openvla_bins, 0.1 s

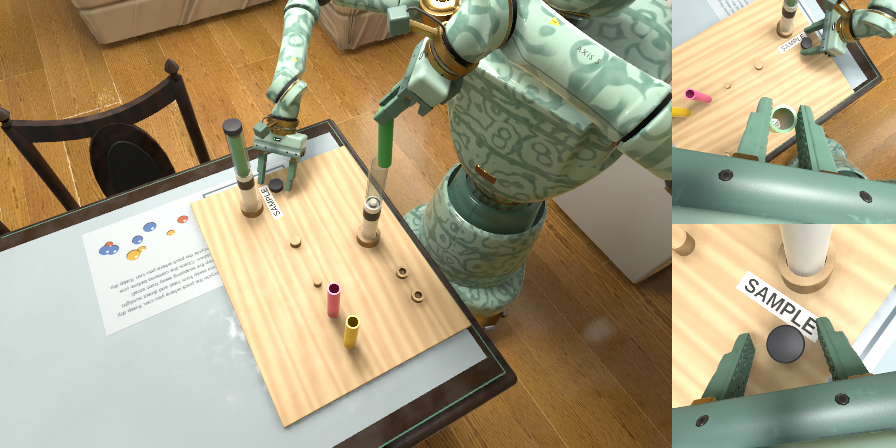R -143 -98 1027, -18 90 39, -96 -24 12, 58. L 76 -174 664, -52 33 79, 31 -79 53, 23. Base. Camera 1568, 2 -54 -84

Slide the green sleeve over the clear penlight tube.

128 129 129 128 128 128 134 127 129 131 129 126 129 45 128 128 128
